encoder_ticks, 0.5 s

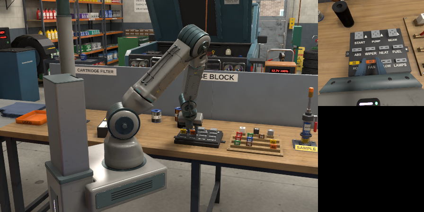R joints 22 40 44 128 35 -15 111, 538 182 57, 46 37 -81, 63 -78 1, 28. Torso joints 543. Base. Camera -470 -1030 615, 54 80 -27, 83 -56 0
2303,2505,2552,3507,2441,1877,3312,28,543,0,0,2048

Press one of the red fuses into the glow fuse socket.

2304,2504,2553,3506,2442,1881,3312,38,543,0,0,2048
